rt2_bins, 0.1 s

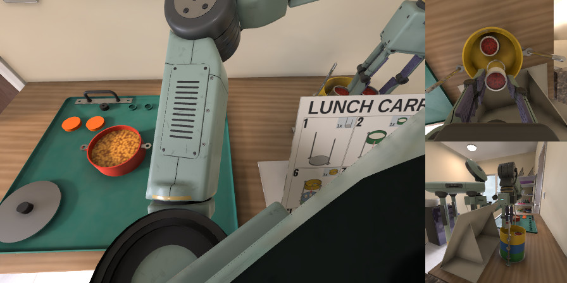R 297 -490 183, 0 0 -100, -73 -68 0, 42. Base. Head -33 55. Camera 217 -39 437, 48 -31 -82, -54 -84 0

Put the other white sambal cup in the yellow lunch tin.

0 128 128 119 128 128 128 170 128 128 128 128 128
